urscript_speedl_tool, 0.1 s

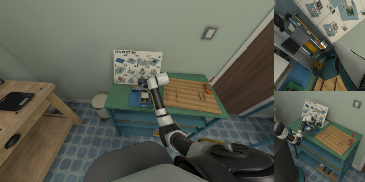R 171 581 535, 14 99 3, 2 -3 100, 15, tips 15 23 125, 15 64 126, 7 43 74, -10 41 66, -21 39 59. Base. Head -15 48. Camera 655, 0 76 65, 100 -1 0

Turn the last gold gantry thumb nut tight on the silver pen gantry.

speedl(in_tool([0.000, 0.000, 0.008, 0.01, 0.03, 0.00]), a=5)
rq_move(255)
set_thumb([0.005, 0.049, -0.014])
set_index([0.009, -0.042, -0.017])
set_middle([0.000, 0.000, -0.015])
set_ring([0.001, 0.000, -0.021])
set_little([-0.002, 0.000, -0.009])
set_base([0.000, 0.000, 0.00])
set_head([0.00, 0.00])
